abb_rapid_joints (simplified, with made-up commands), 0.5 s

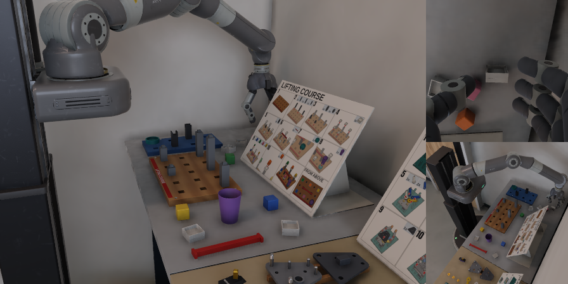R joints -40 73 -24 50 6 69 2, 711 367 892, 5 0 -100, 100 -3 5, 50, tips 0 -40 176, 30 34 178, 0 34 178, -30 34 178. Torso joints 861. Base. Camera 67 -952 1282, 30 90 -32, 95 -32 -1
MoveAbsJ [-39.8,72.7,-23.6,50.3,6.2,68.7,2.4], v10, fine, tool0;
g_MoveTo 50.4;
Set_thumb [0.0,-40.0,175.7];
Set_index [30.3,33.7,177.8];
Set_middle [0.0,33.7,177.6];
Set_ring [-30.3,33.6,177.6];
Set_torso [860.8];
Set_base [0.0,0.0,0.0];

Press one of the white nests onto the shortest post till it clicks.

MoveAbsJ [-39.1,74.3,-23.2,49.5,6.6,67.5,2.5], v40, fine, tool0;
g_MoveTo 47.5;
Set_thumb [0.0,-36.9,176.1];
Set_index [30.3,34.0,178.6];
Set_middle [0.0,34.0,178.4];
Set_ring [-30.3,33.9,178.4];
Set_base [0.1,0.0,0.0];
